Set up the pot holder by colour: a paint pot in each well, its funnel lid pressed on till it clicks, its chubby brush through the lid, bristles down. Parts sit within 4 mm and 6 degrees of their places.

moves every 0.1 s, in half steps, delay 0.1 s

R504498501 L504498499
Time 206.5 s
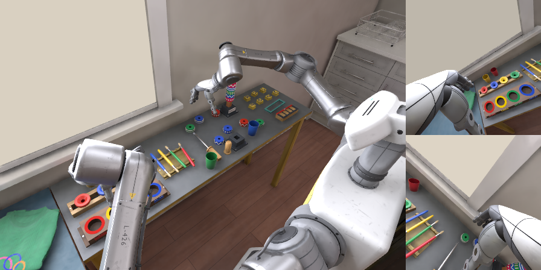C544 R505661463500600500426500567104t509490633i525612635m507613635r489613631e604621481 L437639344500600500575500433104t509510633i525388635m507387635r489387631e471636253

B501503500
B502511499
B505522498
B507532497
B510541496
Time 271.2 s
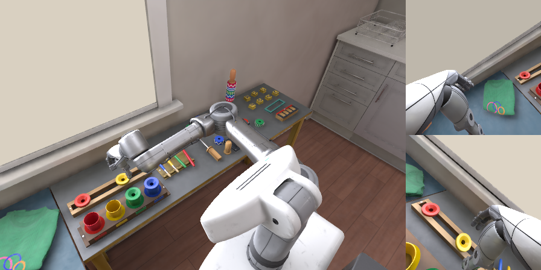C544 R425695403500600499425501566074t511506634i526596636m507596636r490543571e524649428 L370639307500600500571500430104t509510633i525388635m507387635r489387631e400636214

R495556515
R499538504
R502518498
hold
hold
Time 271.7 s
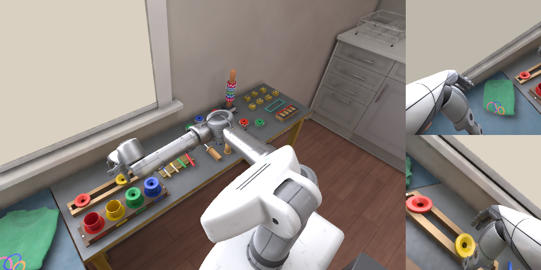C544 R422708408500600500428500569074t511506634i526596636m507596636r490543571e523656426 L370639307500600500571500430104t509510633i525388635m507387635r489387631e400636214

hold
R502506500t500503500i500498500m500497500
R502512500t501504500i500497500m500495500
R502520500t501504500i500497500m500495500
R502526500t501504500i500496500m500495500e497512495
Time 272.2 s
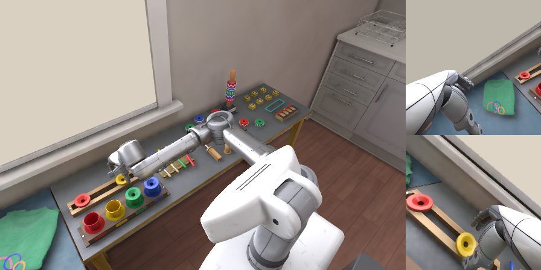C544 R422709408500600500428500569070t512508634i526595636m507593636r490543571e523657426 L370639307500600500571500430104t509510633i525388635m507387635r489387631e400636214

R504524499t501504500m500495500e498506498
R504516499t501504500i500496500m500495500e498508498
Rt501504500i500496500m500495500
R502500498t501504500i500496500m500494500
Rt501504500i500495500m500494500
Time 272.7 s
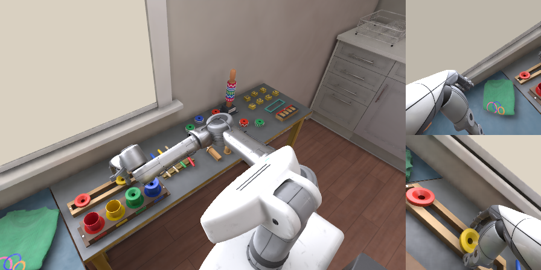C544 R422715408500600500428500569057t513514634i526589636m507585636r490543571e523659426 L370639307500600500571500430104t509510633i525388635m507387635r489387631e399636214

Rt500499500i500495500m500499500
Ri500494500
Ri500494499
R502498500t500505500i499499500m500497499
R502488500t501508500i499499500m500496499r500500497
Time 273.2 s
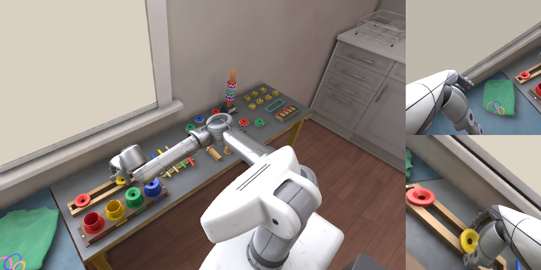C544 R422715408500600500428500569054t512513634i526583636m507583636r490543571e523660426 L370639307500600500571500430104t509510633i525388635m507387635r489387631e399636214

R502472500
R504448501t500506499i500497499m500496499r500500497
R504428499t500505499r500500497
R503418495500498500500t500505499
R504422484498494500500e493452505
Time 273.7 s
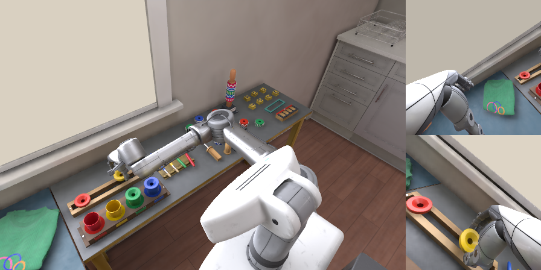C544 R422704408500600500428500569051t513515634i526583635m507582635r490544567e523654427 L370639307500600500571500430104t509510633i525388635m507387635r489387631e399636214

R504440466500486500500t500506500i500498500r500501498
R506464446500478500500
R507482432500470500500
R507488424500466500500
R508490420500466500500
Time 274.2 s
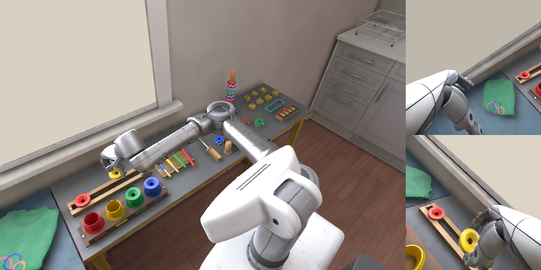C544 R423691396500600500417500556051t513514634i526583635m507582635r490545564e522647427 L370639307500600500571500430104t509510633i525388635m507387635r489387631e400636214

R508490418500466500500
R508492420500466500500e485494493
R508496426498468500500e485492493
R507512442498474500500e486506491
R507528461498482500500
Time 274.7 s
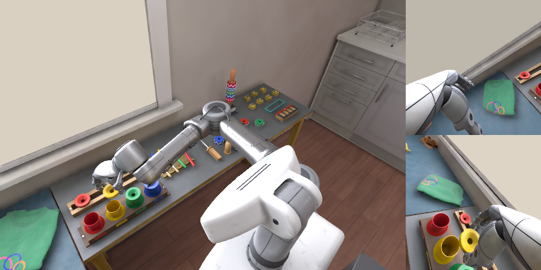C544 R424689374500600501404499527051t513514634i526583635m507582635r490545564e518645425 L370639306500600500571500430104t509510633i525388635m507387635r489387631e400636214

R504530480
R504524493500498500500
R504514499
hold
R502498500
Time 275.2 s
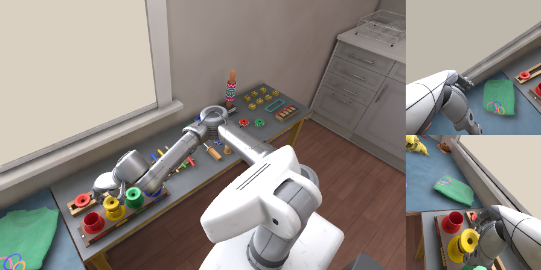C544 R425696369500600501402500519051t513514634i526583635m507582635r490545564e517650424 L370639307500600500571500430104t509510633i525388635m507387635r489387631e399636214

hold
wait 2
R502506500498500500500
R502514500
R502518500498500500500
R502520500498500500500
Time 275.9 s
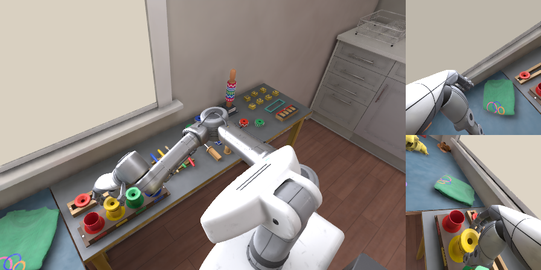C544 R424698369501600500402501519052t513514634i526583635m507582635r490545564e517651424 L370639307500600500571500430104t509510633i525388635m507387635r489387631e399636214

R504516501
R504512501
R502508498
R502506498
Rt500506500
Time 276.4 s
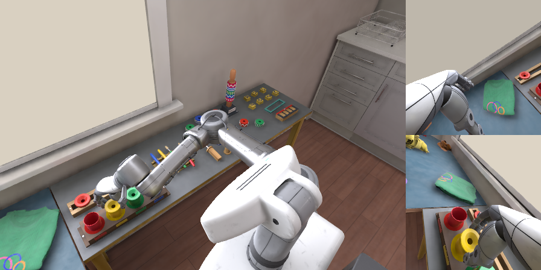C544 R424702369501600499402501519052t513514634i526583635m507582635r490545564e517654423 L370639307500600500571500430104t509510633i525388635m507387635r489387631e399636214

R504500501t500506500
Rt500506500
Rt500506499
Rt500504500i500499500m500498500
Rt500501500m500499500
Rt500499500i500501500m500501500
hold
Rt500499500i500501500m500501500
Rt500499500i500501500m500501500
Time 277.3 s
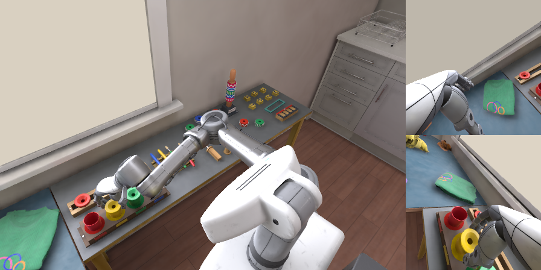C544 R425703369501600499402501519055t512513634i526584635m507584635r490545564e517655423 L370639307500600500571500430104t509510633i525388635m507387635r489387631e399636214

Rt500497500i500503500m500503500
Rt499494500i500508500m500508500r500500502
Rt499492500i500511500m500511500r500499504
Rt499495500m500509500r500499505
Rt500499500r500499504
Rr500500503
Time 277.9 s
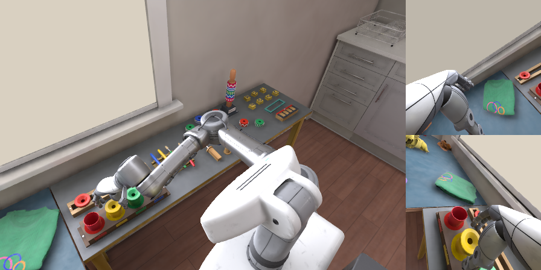C544 R425703369501600499402501519074t511505634i526595635m507595635r490543569e517655423 L370639307500600500571500430104t509510633i525388635m507387635r489387631e399636214

R502496500
R502488500
R502476500
R502458498
R500446500500502500500i499500500
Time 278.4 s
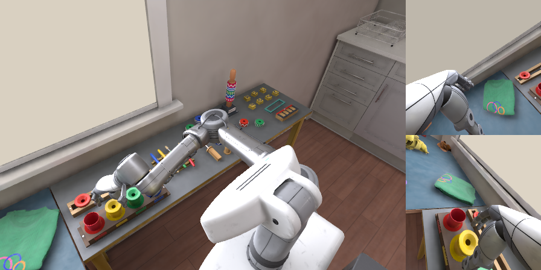C544 R425700369501600499402501519073t511506634i526596635m507596635r490544571e517653424 L370639307500600500571500430104t509510633i525388635m507387635r489387631e399636214

R489458504500506500500
R475476511500512500500
R457490517500522500500e464490478
R442496522500530500500e456494470
R431498524502532500500e446496459
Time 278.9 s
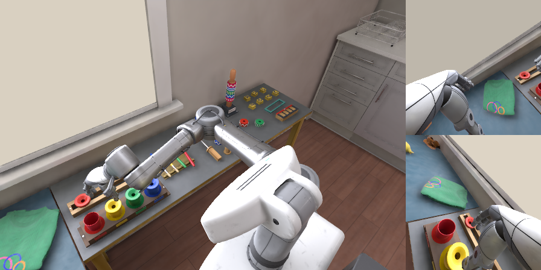C544 R417692372501600498405502532073t511506634i525596635m507596635r490544571e512647421 L370639307500600500571500430104t509510633i525388635m507387635r489387631e399636214

R429500525502534502500e443494454
R429500525502534502500e443496450
R431502525503534503500
R435516524503532503500
R446536521502526502500
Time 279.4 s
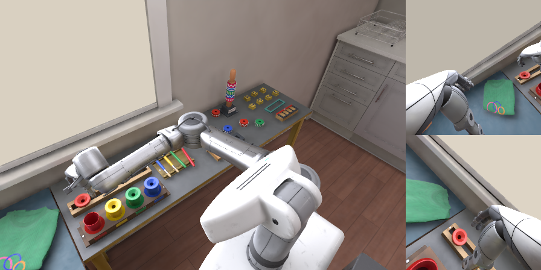C544 R397693379501600499420501560073t511506634i525596635m507596635r490544571e497646409 L370639307500600500571500430104t509510633i525388635m507387635r489387631e399635214

R464554514502518502500
R482562508502510502500
R495550503502506502500
R500532500502502502500
R502514500
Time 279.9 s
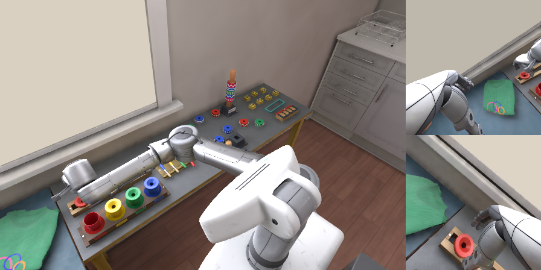C544 R389706382501600499428501569073t511506634i525596635m507596635r490544571e491653400 L370639307500600500571500430104t509510633i525388635m507387635r489387631e399635214

hold
R504498499
hold
Ri500498500m500498500
R502504500t501503500i500495500m500495500
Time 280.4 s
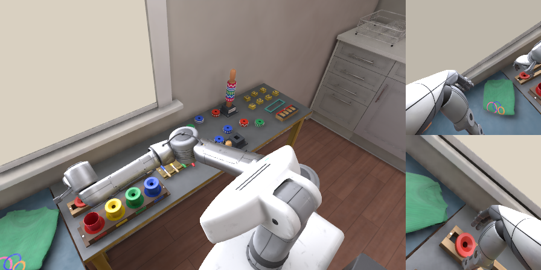C544 R389708382500600500428500569073t511506634i525596635m507596635r490544571e491655400 L370639306500600500571500430104t509510633i525388635m507387635r489387631e400635214

R502512500e497502495
R502520498t501503500i500495500m500495500
R504526499t501503500i500495500m500495500
R504524499t501504500i500495500m500495500
R502516500t501504500i500495500m500495500
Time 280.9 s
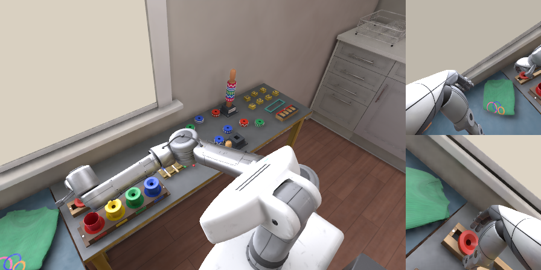C544 R389713381500600500428500569061t512510634i525588635m507588636r490544571e491657399 L370639307500600500571500430104t509510633i525388635m507387635r489387631e399636214

R502506500t501504500i500495500m500495500
Rt501504500i500495500m500495500
Rt501504500i500495500m500495500
Rt500501500i501500500m500499500
Rt500506500i500499500m500498499r500500499
Rr500500497
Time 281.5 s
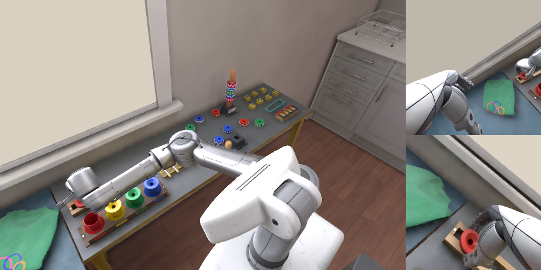C544 R389715382500600500428500569053t512513634i526582636m507582636r490544571e491658399 L370639307500600500571500430104t509510633i525388635m507387635r489387631e399636214

R504496501t501507499i500497499m500497499
R504488501r500500497
R502474500t500506500i500497500r500500497
R502448498r500501497
R502428498e493458505
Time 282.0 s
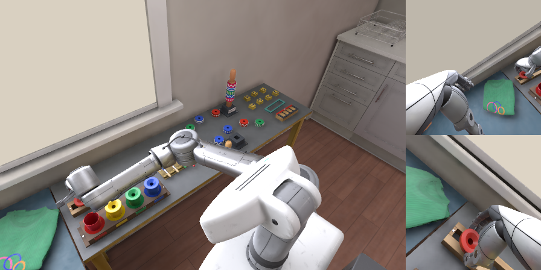C544 R389712382500600500428500569052t513514634i526582635m507582635r490544567e491657399 L370639307500600500571500430104t509510633i525388635m507387635r489387631e399636214

R505418495500498500500e496450507
R510418490500494500500
R521440478500486500500
R530464466500476500500
R537480455500470498500
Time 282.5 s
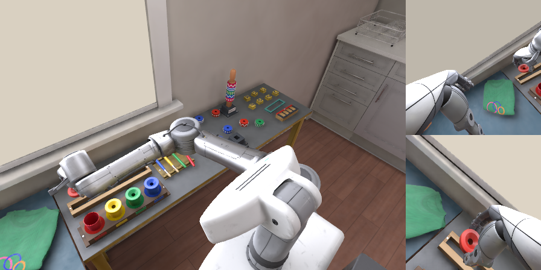C544 R391693379499600500424500565052t513514634i526582636m507582635r490545565e492646403 L370639306500600500571500430104t509510633i525388635m507387635r489387631e399635214

R542488450500468498500
R543492446498466500500e518500520
R543492446498464500500e518496520
R545494447498464500500e513498515
R542496452498468500500
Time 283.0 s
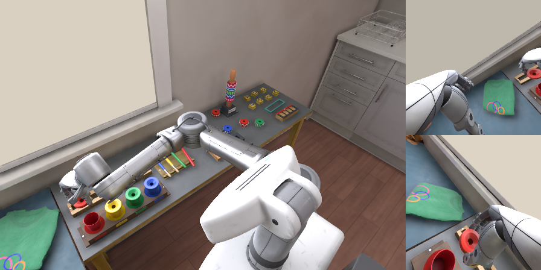C544 R402690365500600500408500539052t513514634i526582636m507582635r490545565e497645409 L370639307500600500571500430104t509510633i525388635m507387635r489387631e399636214

R531512462500476498500
R523528472500482498500
R514532485498490500500
R507526495
R504514499
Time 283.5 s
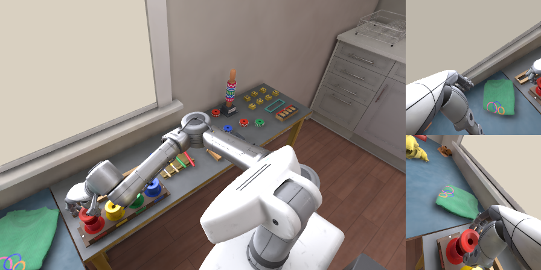C544 R409694356500600500402500519052t513514634i526582636m507582635r490545565e500648412 L370639306500600500571500430104t509510633i525388635m507387635r489387631e399635214

R502502500
hold
hold
R502506500498500500500
R504514501496500499500
R504518501
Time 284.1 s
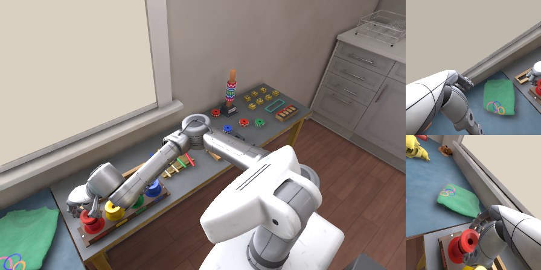C544 R409697356501600499402501519052t513514634i526582636m507582635r490545565e501650412 L370639306500600500571500430104t509510633i525388635m507387635r489387631e399635214

R502518502498500500500
R502516500
R504512501498500502500
R504508501
R502506500
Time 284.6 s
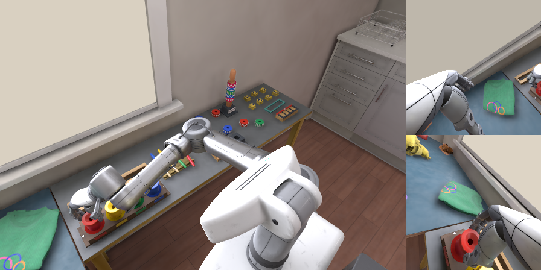C544 R409702356501600497402501519052t513514634i526582636m507582635r490545565e502654412 L370639306500600500571500430104t509510633i525388635m507387635r489387631e399635214

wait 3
Rt501503500i499498500m500499500
Rt500499500i500499500m500499500
Ri500501500m500501500
hold
Rt500499500i500502500m500502500
Ri500502500
Rt499495500i500505500m500505500
Rt499496500i500508500m500507500r500499503
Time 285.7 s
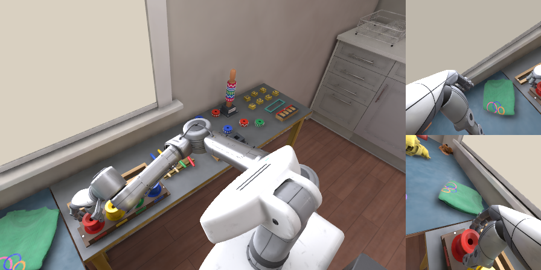C544 R409703356501600497402501519056t512512634i526584636m507584635r490545565e502655412 L370639307500600500571500430104t509510633i525388635m507387635r489387631e399635214

Rt500499500i500506500r500499505
Rt500502500r500499505
R504494499
R504486499r500500502
R502476500
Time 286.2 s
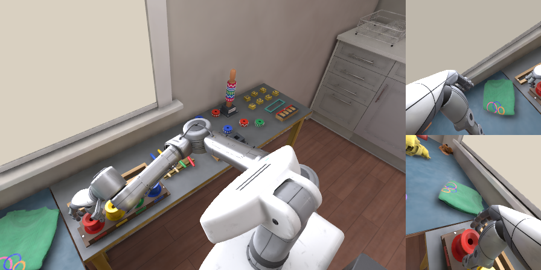C544 R409703356501600497402501519065t512510634i526591636m507591635r490543570e502655412 L370639307500600500571500430104t509510633i525388635m507387635r489387631e399635214

R502464500e494474501
R504462501e492468500
R504472501e492478498
R502484498e495492497
hold
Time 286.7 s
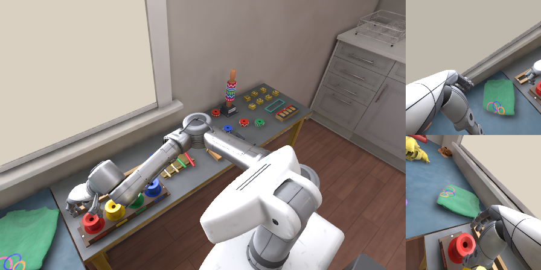C544 R409695356501600497402501519064t512510634i526591636m507591635r490543571e501649412 L370639306500600500571500430104t509510633i525388635m507387635r489387631e399636214

hold
R504498501
hold
Rt500502500i500497500m500496500
Rt501505500i500494500m500493500
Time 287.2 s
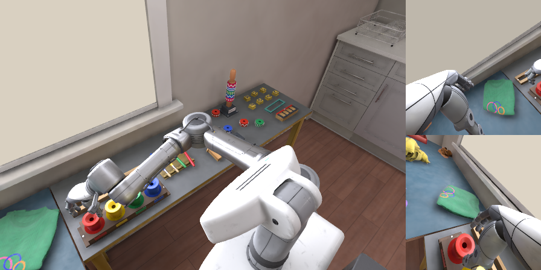C544 R409694356501600497402501519064t512510634i526591636m507591635r490543571e501649413 L370639307500600500571500430104t509510633i525388635m507387635r489387631e399635214

R502500498502500500500t501508500i500491500m500490500
Rt502510500i500490500m500490500
R504502499t502510500i500489500m500489500
R504502501502500500500t502510500i500494500m500495500
R504502501t501509500i500494500m500495500
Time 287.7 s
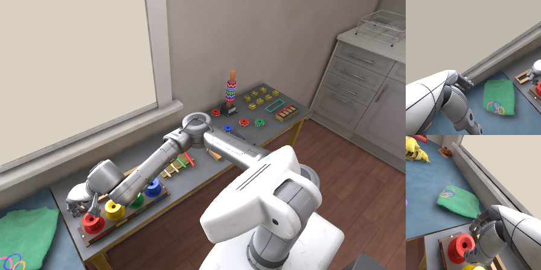C544 R409695356500600498402501519040t514521634i526578636m507577636r490543571e501649412 L370639306500600500571500430104t509510633i525388635m507387635r489387631e399635214

R504504499502500500500t501504500i500495500m500496500
R504504499502500500500t500502499i500497499m500498499
R504502499502500500500t501510497i499493498m499494498r500500498
Rt500501500i500499500m500499500r499500500
Ri500501501
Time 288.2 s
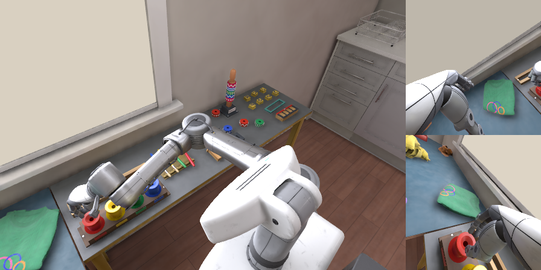C544 R409696356500600500402500519023t515531633i526570635m507571634r490543571e501649412 L370639307500600500571500430104t509510633i525388635m507387635r489387631e399635214

R504498501m500502501r500500501
Ri500501500
hold
R502498500
hold
R502502500t500498500i500503500m500503500
R502508500
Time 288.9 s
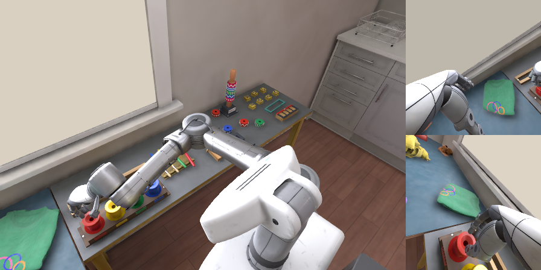C544 R409696356500600500402500519025t515530634i526571635m507571635r489543571e501650412 L370639307500600500571500430104t509510633i525388635m507387635r489387631e399635214

R502516498i500502500
R504524499t500499500
R504528501
R504530501
R504534501
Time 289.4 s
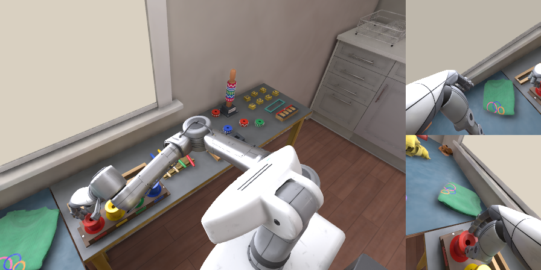C544 R409700356499600500402500519029t515528634i525573635m507573635r489543571e501652412 L370639306500600500571500430104t509510633i525388635m507387635r489387631e399635214

hold
R504520501
R504496501t500505500i500498500m500498500r500500499
R514478509t501509498i500496499m500496499r500500497
R536470524t501510498i499495499m500495499e526480528
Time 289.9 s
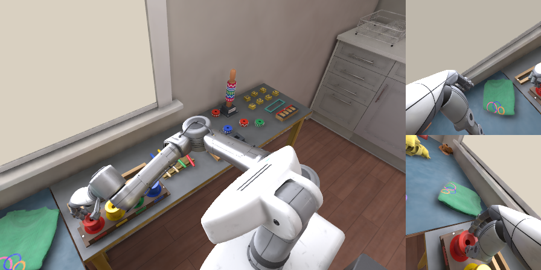C544 R409699356501600499402501519026t515530634i526572635m507573635r489543571e501652412 L369640307501600500571499430104t509510633i525388635m507387635r489387631e399636214

R557476539t499496501i500502501m500502501r500500501e548486543
R568490552i500504501e561496549
R561502549e558502542
R542514532m500501500r500500501
R523524515
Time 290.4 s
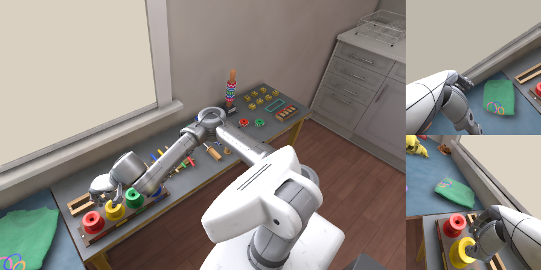C544 R423696367500600500402500519028t515529634i525574635m507573636r489543571e514650422 L370639307500600500571500430104t509510633i525388635m507387635r489387631e399636214

R509528506
R504526501
R504530501
R504534501
hold
